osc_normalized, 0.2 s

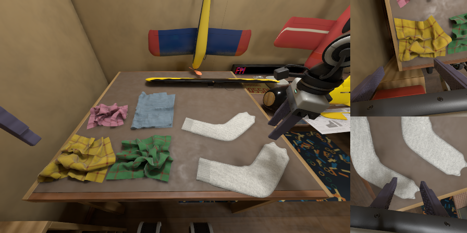R 417 -353 900, 0 0 -100, 88 -47 0, 59. L 316 427 981, 0 0 -100, 0 -100 0, 128. Base. Head 0 45. Camera 151 0 1229, 71 0 -71, 0 -100 0

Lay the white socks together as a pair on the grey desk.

[-0.017, -0.142, -0.063, 0.007, 0.000, -0.194, 0.11, 0.000, 0.000, 0.000, 0.000, 0.000, 0.000, -1.00, 0.000, 0.000, 0.000, 0.000, 0.000]
